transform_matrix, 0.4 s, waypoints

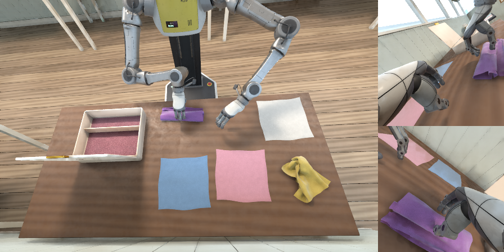R 585 -6 46, 0 0 -100, 100 -9 0, 38, tips 14 24 134, 25 78 135, 7 78 135, -12 78 131. L 670 211 67, 27 -33 -91, -58 69 -42, 37, tips 14 -24 134, 25 -77 135, 7 -77 135, -11 -78 132. Base. Camera 1143 103 999, -44 -7 -89, 1 100 -9
right matrix: 0.089 0.996 -0.002 0.585 0.996 -0.089 0.005 -0.006 0.004 -0.003 -1.000 0.046; gripper: 0.038; thumb: 0.014 0.024 0.134; index: 0.025 0.078 0.135; middle: 0.007 0.078 0.135; ring: -0.012 0.078 0.131
left matrix: -0.766 -0.583 0.271 0.670 -0.643 0.693 -0.326 0.211 0.002 -0.424 -0.906 0.067; gripper: 0.037; thumb: 0.014 -0.024 0.134; index: 0.025 -0.077 0.135; middle: 0.007 -0.077 0.135; ring: -0.011 -0.078 0.132
base: 0.000 0.000 0.000

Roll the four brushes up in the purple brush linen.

right matrix: 0.089 0.996 -0.010 0.586 0.996 -0.089 0.003 -0.007 0.003 -0.010 -1.000 0.043; gripper: 0.047; thumb: 0.013 0.018 0.134; index: 0.025 0.083 0.135; middle: 0.007 0.084 0.135; ring: -0.012 0.084 0.132
left thumb: 0.014 -0.025 0.134; ring: -0.011 -0.077 0.132
